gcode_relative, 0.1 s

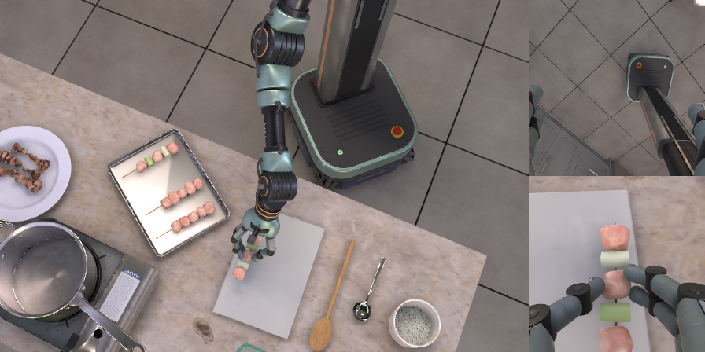R 530 -616 74, 33 -44 -83, -70 -71 10, 18, tips 0 -19 145, 12 14 146, -12 18 147. L 314 325 509, 0 0 -100, 0 -100 0, 126, tips 0 75 145, 12 -74 147, -12 -74 147. Camera 858 -697 1585, -31 12 -94, 36 93 0

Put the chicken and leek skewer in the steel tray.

T1 G91 G1 X0.0 Y0.0 Z0.0 A0.0 B0.0 C0.0 S3.5
